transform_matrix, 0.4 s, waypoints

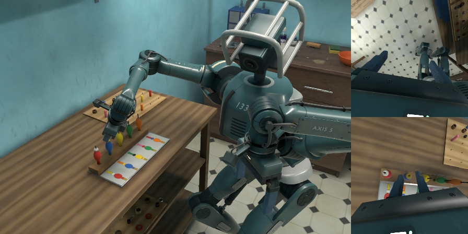R 544 -190 133, 28 -48 -83, -51 -81 30, 32. L 270 379 281, 0 0 -100, 0 -100 0, 110. Base. Camera 611 828 822, -27 -80 -53, -94 33 -2
right matrix: 0.815 -0.508 0.278 0.544 -0.337 -0.807 -0.485 -0.190 0.471 0.301 -0.829 0.133; gripper: 0.032
left matrix: 1.000 0.002 0.001 0.270 0.002 -1.000 0.000 0.379 0.001 0.000 -1.000 0.281; gripper: 0.110
base: 0.000 0.000 0.000

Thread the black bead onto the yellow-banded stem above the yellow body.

right matrix: 0.817 -0.506 0.276 0.528 -0.337 -0.809 -0.482 -0.215 0.467 0.301 -0.831 0.149; gripper: 0.029
